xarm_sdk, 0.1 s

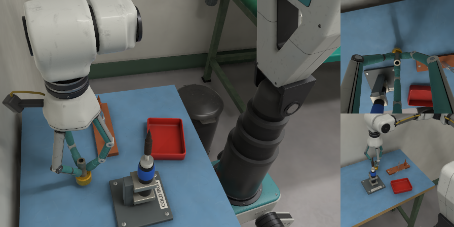R 531 93 59, 0 0 -100, -69 -73 0, 10, tips 0 -12 198, 9 6 199, -10 6 199. Camera 543 452 565, -32 -63 -71, -93 36 10
arm.set_servo_cartesian([530.9, 93.4, 59.2, 179.9, -0.3, -43.5])
arm.set_gripper_position(49)
arm.move_thumb(0.0, -12.0, 198.3)
arm.move_index(9.5, 5.6, 199.2)
arm.move_middle(-9.6, 5.8, 199.0)

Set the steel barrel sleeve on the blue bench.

arm.set_servo_cartesian([531.2, 93.8, 38.2, 180.1, -0.4, -43.5])
arm.set_gripper_position(0)
arm.move_thumb(0.0, -3.2, 195.3)
arm.move_index(-3.7, -2.0, 193.6)
arm.move_middle(3.4, -1.9, 193.3)
